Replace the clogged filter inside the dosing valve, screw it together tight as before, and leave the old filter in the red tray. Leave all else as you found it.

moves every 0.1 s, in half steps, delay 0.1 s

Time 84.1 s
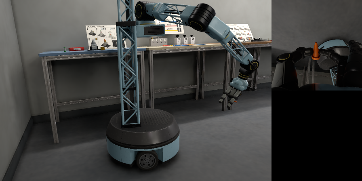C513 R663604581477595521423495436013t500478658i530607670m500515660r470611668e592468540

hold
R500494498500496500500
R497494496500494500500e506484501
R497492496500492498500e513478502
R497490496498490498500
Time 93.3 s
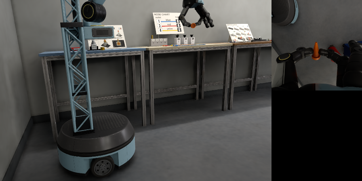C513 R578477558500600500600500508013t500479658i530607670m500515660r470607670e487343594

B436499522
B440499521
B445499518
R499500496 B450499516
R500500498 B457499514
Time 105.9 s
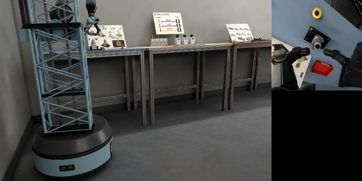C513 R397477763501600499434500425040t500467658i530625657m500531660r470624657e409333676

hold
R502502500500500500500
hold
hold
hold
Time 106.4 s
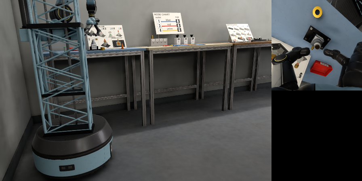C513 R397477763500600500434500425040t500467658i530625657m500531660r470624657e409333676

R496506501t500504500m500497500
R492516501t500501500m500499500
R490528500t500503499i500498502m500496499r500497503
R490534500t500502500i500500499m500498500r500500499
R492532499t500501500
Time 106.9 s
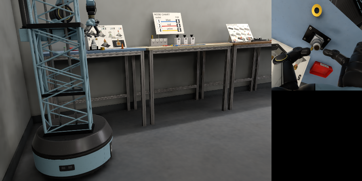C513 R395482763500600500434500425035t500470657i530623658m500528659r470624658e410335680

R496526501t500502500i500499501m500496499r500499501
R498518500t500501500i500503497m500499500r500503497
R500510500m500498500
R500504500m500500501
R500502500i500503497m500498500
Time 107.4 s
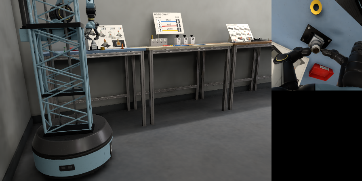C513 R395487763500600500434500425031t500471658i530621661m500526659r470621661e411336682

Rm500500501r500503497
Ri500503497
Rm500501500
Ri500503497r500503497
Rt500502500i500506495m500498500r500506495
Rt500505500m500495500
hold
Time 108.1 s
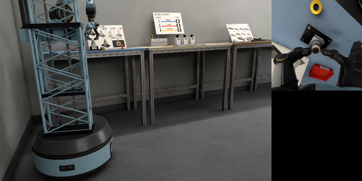C513 R394487763500600500434500425028t500473658i530622660m500524660r470622660e411336683

Rt500504500i500503497m500495500
Rt500503500m500495500
Rt500498500m500499500
Rt500500499i500501499m500497498r500499500
Rt500502498i500499501m500495497r500497503
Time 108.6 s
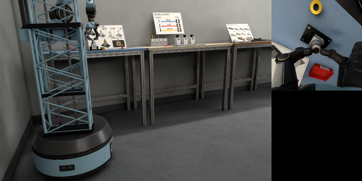C513 R394487763500600500434500425022t500475658i530621660m500520660r470624658e411336683

Rt500504498i500496504m500494497r500493506
Ri500494505m500494498r500494505
R500498500t500505498i500493505m500493497r500493505
R500494500i500493505m500492497r500493505
R500488500i500494505r500494504
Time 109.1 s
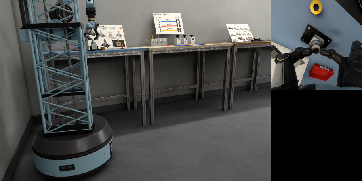C513 R395487763500600500434500425021t500475658i530613667m500519660r470613667e411336682

R500482500i500492505r500492505
R502480500r500492505
R505472495t500506498i500498501r500493504
R512466490i500504497r500494503
R527470477
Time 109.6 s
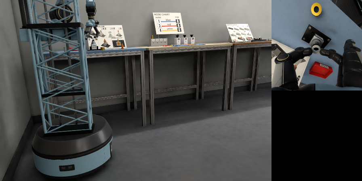C513 R395481763500600500434500425021t500475658i530601674m500519660r470604672e410334679

R539482467r500495502
R552492459r500495502
R559498453r500495502
R555506454
R548510461
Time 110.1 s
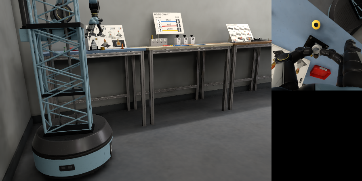C513 R407478753500600500434500425021t500475658i530602674m500519660r470596675e410330669

R539518467
R535526470
R530536475
R525546480
R518552487500500500500
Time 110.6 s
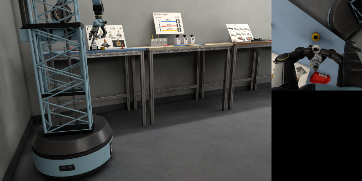C513 R416485745500600500434500425021t500475658i530602674m500519660r470596676e413331665

R512556490
R509552492
R503544495
R502528500
R500516500
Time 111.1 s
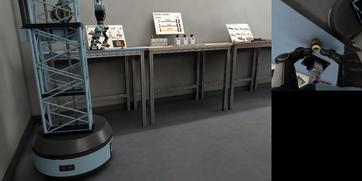C513 R419498743499600500434499425021t500475658i530602674m500519660r470596676e421337673

R500506500
hold
R500500500
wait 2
R500508502
R501516504
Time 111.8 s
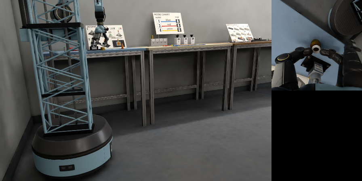C513 R419499743500600500434500425021t500475658i530602674m500519660r470596676e421337674

R501518504
R500516502
R500514500
R500510500
R500506500
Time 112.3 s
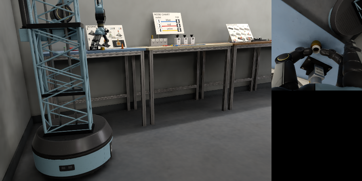C513 R419503743500600500434500425021t500475658i530602674m500520660r470596676e422339677

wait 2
Rt500503499i500503498m500496499
Rt500500501i500501500m500499500
R500502500t500499500m500501500
hold
Rt500498500m500502500
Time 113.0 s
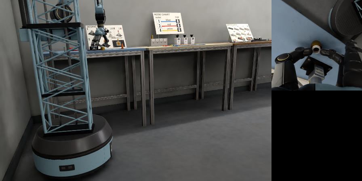C513 R419503744500600500434500425022t500475658i530602674m500520660r470596676e422339677

R500500500t500498500m500502500r500502499
R500490500t500495500i500504498m500506500r500505498
R498478500t500496500i500508495r500511495
R491460506t500498500i500511492m500504500r500518490
R480448516i500515489r500516490
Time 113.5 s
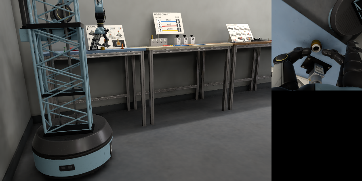C513 R419501744500600500434500425031t500471658i530607671m500526660r470603673e422338676

R462446529t500501500i500512491r500514490
R448450539i500509493r500511491
R435454550i500505496r500509493
R432452554i500506495
R435456550
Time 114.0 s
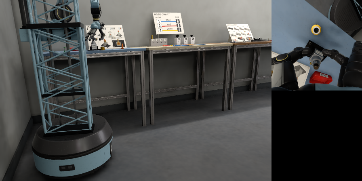C513 R407487753500600500434500425031t500472658i530620661m500526660r470623659e414334674

R447464544r500501499
R457482534i500502498
R466500526i500502498
R480516516
R489524508i500503497
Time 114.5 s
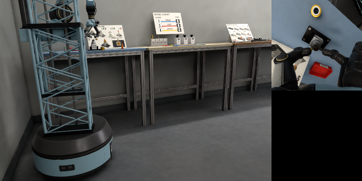C513 R395483763500600500434500425031t500472658i530622659m500526660r470625657e409334680

R496524501
R498516500
R502508500
hold
hold
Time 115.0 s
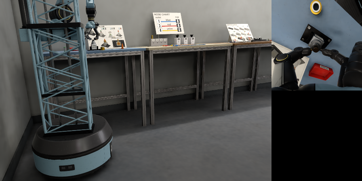C513 R394486763500600500434500425031t500472658i530622659m500526660r470625657e410336682

hold
R502500500t500502500i500503498m500499500
Rt500505500m500495500
hold
Rt500504500m500495500
Rt500503500m500495500
Rt500503500m500495500
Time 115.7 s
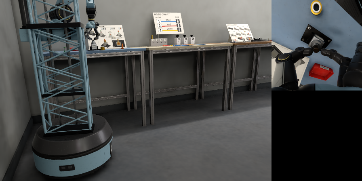C513 R395486763500600500434500425022t500476658i530624657m500521660r470625657e410336682

Rt500503500m500495501
Rt500504499m500495500
Rt500504500m500495500
Rt500504500m500495500
Rt500500499m500498499
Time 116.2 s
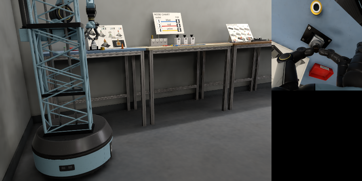C513 R395486763500600500434500425012t500480658i530625657m500515660r470625657e410336682

Rt500501498i500497503m500496497r500497503
Rt500503497i500493506m500493496r500493506
Rt500504497i500493506m500493496r500493506
R500492500t500506497i500492506m500492496r500492506
R500482500i500492506r500492506
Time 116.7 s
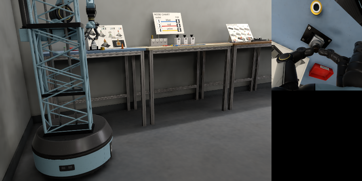C513 R395486763500600500434500425012t500479658i530619661m500514660r470619662e410336682

R500474500i500492506r500492506
R500470500i500492505r500492505
R500468500i500492505r500492505
R498466500i500492505r500492505
R494464501i500492505r500492505
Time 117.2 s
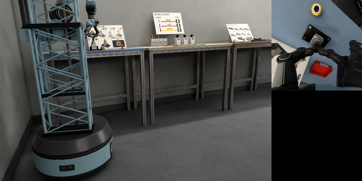C513 R395480763500600500434500425012t500479658i530608670m500515660r470608670e408333678

R487462506i500492504r500493504e493490483
R470474515
R453492524
R433510536i500496502r500498501
R418518540
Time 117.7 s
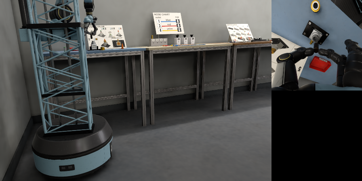C513 R389473766500600500434500425012t500479658i530598675m500515660r470599675e406332677

R408522546
R404526547
R405524549
R404524547
R408522546
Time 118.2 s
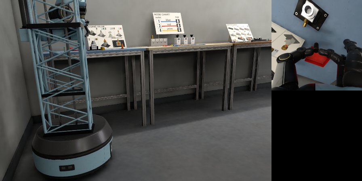C513 R366479778500600500434500425012t500479658i530594677m500515660r470598675e401338694

R412522541
R425520537
R438522529
R459528521
R476530512
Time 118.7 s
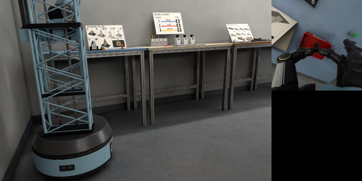C513 R344485789500600500434500425012t500479658i530594677m500515660r470598675e391348710

R489526506
R496516501
R500508500
hold
hold
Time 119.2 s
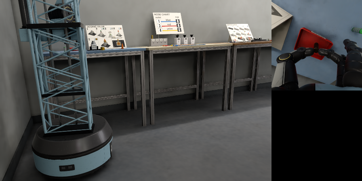C513 R342490790500600500434500425012t500479658i530594677m500515660r470598675e390350713

hold
R500510500
R500522500
R500536500
R500540500
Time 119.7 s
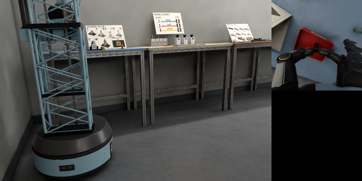C513 R342494790500600500434500425012t500479658i530594677m500515660r470598675e390352715

R502534500
R500524498
R500516498
R500512500
hold
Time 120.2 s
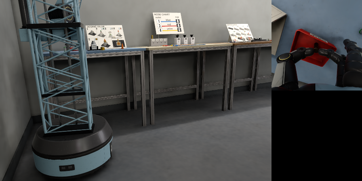C513 R342500790500600500434500425012t500479658i530594677m500515660r470598675e390354718

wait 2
Rt500503499m500496499
Rt500500501m500499500
Rt500499500m500501500
hold
R500502500t500498500m500502500
R500498500t500498500
R500490500t500494500i500502499m500506500r500502499
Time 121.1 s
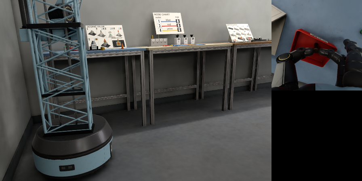C513 R342501790500600500434500425015t500478658i530594677m500516660r470598675e390354718

R500482498t500492500i500516491m500510500r500514492
R499468492i500517491r500520487
R495460483t500496500i500517490m500506500r500519487
R488464466t500499500i500516489
R483476450i500513490r500509493
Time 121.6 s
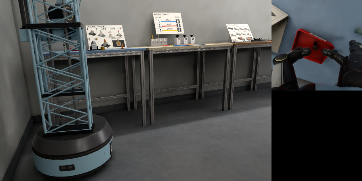C513 R341494788500600501434500425032t500471658i530612667m500526660r470617663e389349713

R476484429i500510492r500506495
R471486416
R468486408r500502498
R468486408e486464452
R471488414i500501499
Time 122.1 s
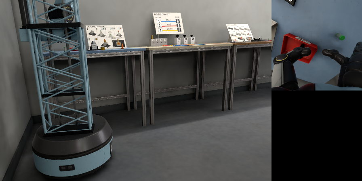C513 R335490770500600501434501425032t500471658i530624658m500527660r470624658e385341703

R475490423
R479496437
R483504448
R488516466
R492526479
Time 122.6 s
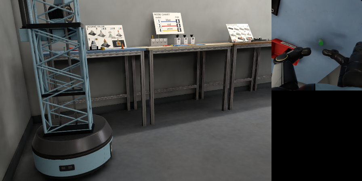C513 R328489751500600501434501425032t500471658i530623658m500527660r470625657e380334693

R497524492
R499516496
R500506498
Ri500502498
hold
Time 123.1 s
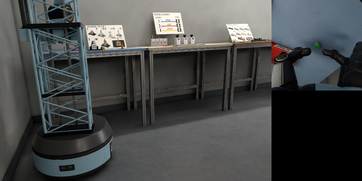C513 R327493749500600500434500425032t500471658i530623658m500527660r470625657e379335696

hold
R496514501t500502500i500502498m500498500
R490530500t500505500i500502498m500495500
R490536500
R494530499t500504500m500495500
R498522500500500500500t500503500m500495500
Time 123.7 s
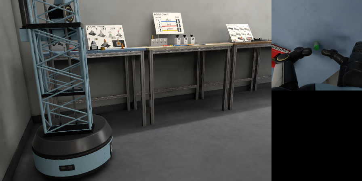C513 R326499749500600500434500425024t500475658i530622659m500522660r470625657e377338701

R498516500t500503500m500495500
Rt500503500m500495500
Rt500504500m500495500
Rt500504499m500495500
Rt500504499m500495500
